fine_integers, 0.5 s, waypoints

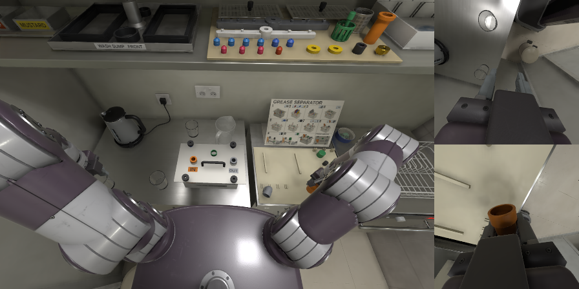R 312 -467 97, 0 -1 -100, -85 -53 0, 44. L 216 401 362, 1 0 -100, -99 -16 -1, 44. Base. Camera 12 1 906, 56 2 -83, 3 -100 0
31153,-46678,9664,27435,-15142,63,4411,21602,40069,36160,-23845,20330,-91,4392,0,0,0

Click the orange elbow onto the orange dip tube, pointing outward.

33172,-32677,15498,30746,-6296,-15,3411,21636,40101,36153,-23857,20337,-114,4392,0,-9,-1
